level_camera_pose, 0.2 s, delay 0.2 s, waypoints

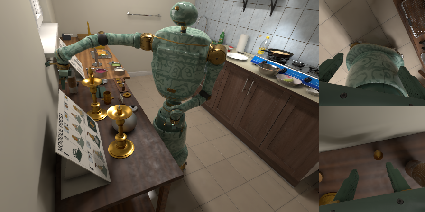R -585 557 982, -18 98 -9, -46 -1 89, 56. L 173 848 903, 0 100 0, -94 0 34, 110. Base. Camera 1501, 5 56 83, 100 -9 0
R354639496482598491454499589056 L543712476500600500406500534110 B500500500

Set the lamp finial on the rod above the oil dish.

R352649496481598490453500588056
